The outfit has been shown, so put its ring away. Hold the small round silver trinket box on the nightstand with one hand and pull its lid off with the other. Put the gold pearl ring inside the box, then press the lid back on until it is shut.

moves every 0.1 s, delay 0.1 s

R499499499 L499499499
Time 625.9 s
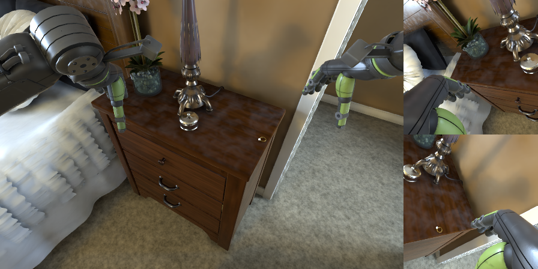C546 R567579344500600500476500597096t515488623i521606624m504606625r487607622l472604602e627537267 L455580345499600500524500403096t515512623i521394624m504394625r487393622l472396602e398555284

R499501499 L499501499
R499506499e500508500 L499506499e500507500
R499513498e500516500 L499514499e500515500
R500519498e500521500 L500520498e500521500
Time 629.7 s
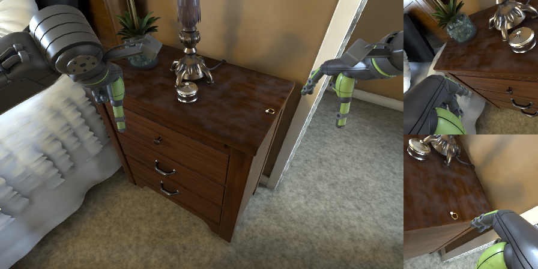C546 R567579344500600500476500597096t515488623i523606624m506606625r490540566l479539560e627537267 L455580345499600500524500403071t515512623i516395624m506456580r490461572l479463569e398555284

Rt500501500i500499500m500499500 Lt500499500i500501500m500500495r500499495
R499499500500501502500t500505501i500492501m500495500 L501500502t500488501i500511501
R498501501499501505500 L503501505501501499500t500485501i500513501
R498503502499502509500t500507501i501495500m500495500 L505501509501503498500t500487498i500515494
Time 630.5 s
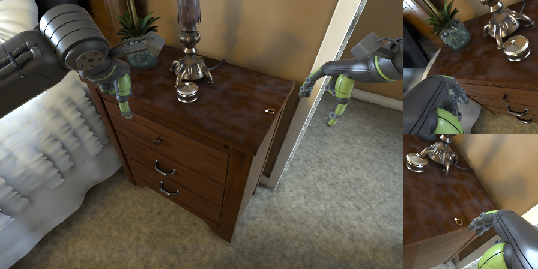C546 R564581347478597497481499598083t515498625i524595625m506598625r490540566l479539559e629545266 L459581353504600502518501402033t516487613i516422610m506457574r490460566l479461560e401557286

R495505505498504516500t500496499i500503500r500500501l500500501 L509503518502504497500t501489496i501510499
R495506505498504517500l500500501 L509502518502504496500t501489499i501505500
R495506506499504517500 L509502518502504496500t501492500i501505500
R494506506499504516500 L509502518502504496500t500497499i501508497m500500499r500500499l500499498
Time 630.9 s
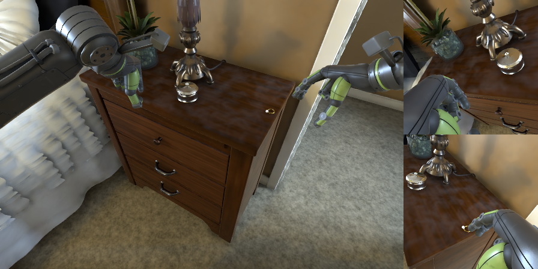C546 R561584349453588495488498599084t515497624i524597625m506597625r490540566l479539560e629543263 L464583361509600503511502401015t517474607i517432608m506457574r490460566l479461560e406559289

R493506506498504516500 L509502518502504496500t500503500i500503500m500500501r499500500l500499499
R487506510498504514500 L509503518502504497500t500501500m500500501r500500501
R480506516499503510500 L509503518502504497500t500496499i501504499m500499500r500500499
R472506521499501506500 L508503518502504496500t501485494i503514493m500500497r500500497l501500498
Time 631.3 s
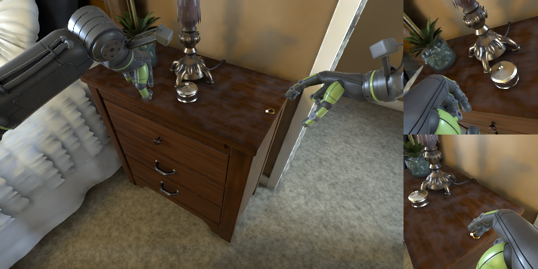C546 R555586353435576496494499600084t515497624i524597625m506597625r490540566l479539560e629550268 L468585370514599505505504400012t517473606i518436608m506457574r490460566l478461559e411561291

R466506525499501503500 L509502518502504496500t500499500i499498500m500499500r500500501l501500500
R463505527500501502500 L509502519501504496500i498493503m500500501r500500501
R461504528500501502500 L509502518501504496500
R460505528 L509502517502504497500
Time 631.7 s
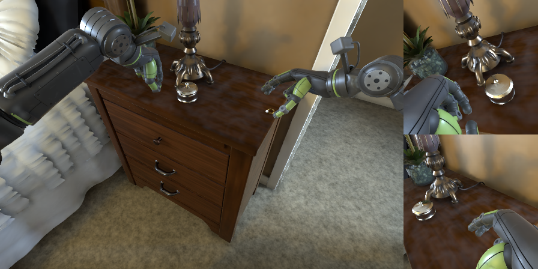C546 R540589365431572496495500600084t515497624i524597625m506597625r490540566l479539560e618575285 L473586379521598505499505400008t517470606i518436607m506456574r490460566l479461559e417562294

R461505528500501501500 L509503517502504497500
R462504528500501502500 L509503518502504496500
R462505528 L509503517502504496500
R461505527501500501500 L510505516502503497500
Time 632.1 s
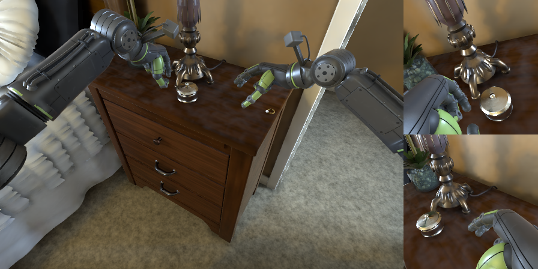C546 R525591376429570496495500600084t515497624i524597625m506597625r490540566l479539560e606583297 L477587386525597506494508401010t517471606i517435608m506456574r490460566l479461559e423562296

R462505527500501502500 L511507515501502498500
R466506526500501502500 L510508513e523493505
R471509523 L510507510e521493504
R477511518 L508506507501500500500e517493503
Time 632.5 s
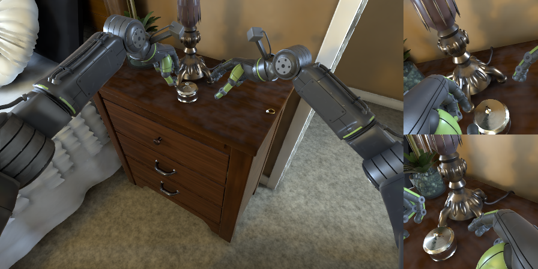C547 R507594390427568496495501600084t515497624i524597625m506597625r490540566l479539560e586587310 L482591394528596506490509401010t517471606i517435608m506456574r490460566l479461559e435560298

R483510513 L506505505
R488509509 L504504504
R491508507 L504503503
R494504504 L502501501
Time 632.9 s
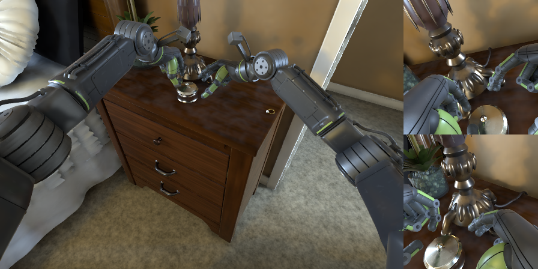C546 R501599396427569496495500600084t515497624i524597625m506597625r490540566l479539560e580588312 L485594397528596506490510401010t517471606i517435608m506456574r490460566l479461559e440559299

R497501501
hold
hold
hold
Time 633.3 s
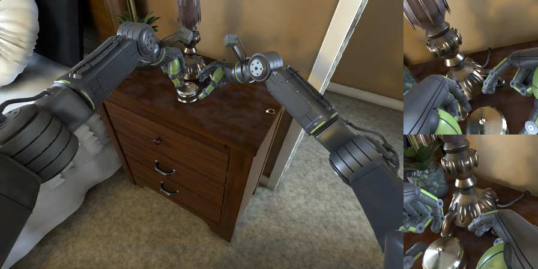C546 R499600397427568497496500600084t515497624i524597625m506597625r490540566l479539560e578588313 L485594397529596506490510401010t517471606i517435608m506456574r490460566l479461559e442559299

hold
R500498498 L499498497
R500497498
hold
hold
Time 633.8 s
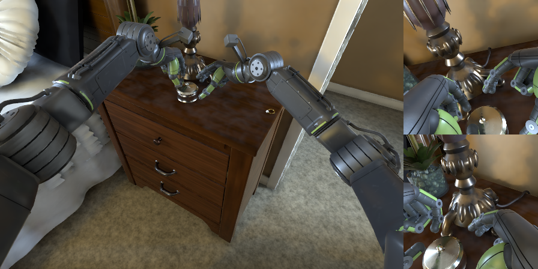C546 R499600397427568497496500600084t515497624i524597625m506597625r490540566l479539560e578588313 L485594397528596507490510401010t517471606i517435608m506456574r490460566l479461559e441559299

hold
R494501499
R489505498
R484508498
R480510498
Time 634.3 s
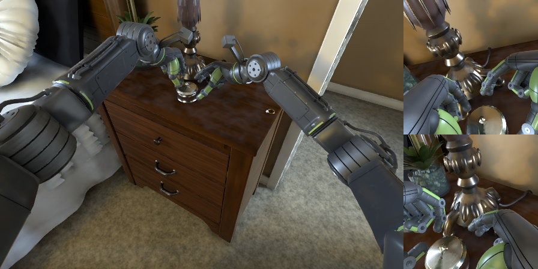C546 R497601397427568497496500600084t515497624i524597625m506597625r490540566l479539560e577589313 L485594397528596506490510401010t517471606i517435608m506456574r490460566l479461559e441559299

R481511498
R483511498
R486509499
R488511498m500505500 L500499499
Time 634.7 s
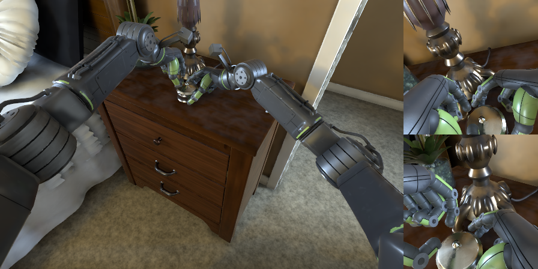C546 R489605397427568498497499600083t515497624i524597625m507593625r490540566l479539560e571591314 L485594397528596507490510401010t517471606i517435608m506456574r490460566l479461559e441559299

R490512499
R491513498m499506501
Rm498507501
Rm497507501
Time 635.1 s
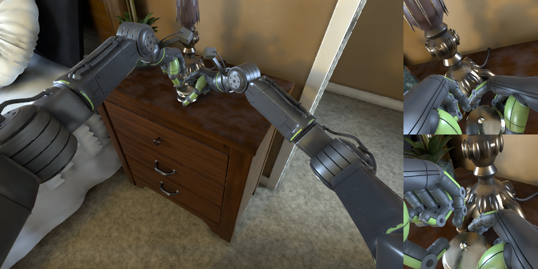C546 R486606398426568500497497600083t515497624i524597625m509594624r490540566l479539560e569592315 L485594397528596507490510401010t517471606i517435608m506456574r490460566l479461559e441559300

Rm496506502
R497511498m495506502
L499499500
Rm494504501
